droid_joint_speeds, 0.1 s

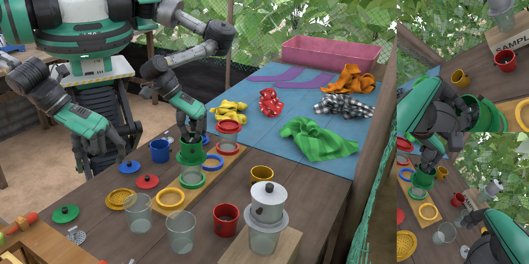R joints -67 145 56 86 127 -35 -29, 562 -84 223, 0 0 -100, 51 86 0, 81, tips 15 -1 125, 24 95 126, 6 96 126, -10 40 66, -21 39 59. L joints 68 41 -78 107 35 -104 108, 497 177 159, 0 0 -100, -66 -75 -1, 0, tips 15 -36 124, 16 -54 126, 6 -44 72, -10 -40 64, -21 -39 58. Torso joints 298. Base. Camera 1230 -140 649, -78 36 -51, 42 91 -1

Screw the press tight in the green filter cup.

[0.00, 0.00, 0.00, 0.00, 0.00, 0.00, 0.00, 0.15, 0.000, 0.000, 0.000, 0.000, 0.000, 0.000, 0.000, 0.000, 0.000, 0.000, 0.000, 0.000, 0.000, 0.000, 0.000, 0.00, 0.08, -0.02, 0.07, -0.03, 0.14, -0.16, 1.00, 0.000, 0.000, 0.000, 0.000, 0.000, 0.000, 0.000, 0.000, -0.011, 0.000, 0.000, -0.011, 0.000, 0.000, 0.000, 0.000, 0.000, 0.000, 0.00]
